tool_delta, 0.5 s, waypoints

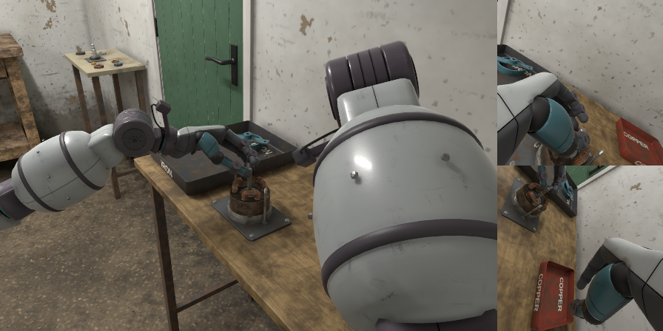R 215 323 520, 50 86 3, -7 0 100, 10, tips 21 36 153, 23 79 155, 9 55 93. L -3 408 750, 79 49 -37, -43 0 -90, 15, tips 21 -40 153, 33 -76 154, 9 -76 154. Camera 532, 0 48 88, 100 -1 0

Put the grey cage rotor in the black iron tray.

R500500500500500500501t500500500i500500500m500500500 L486501509500500500501t500501500i500499500m500499500
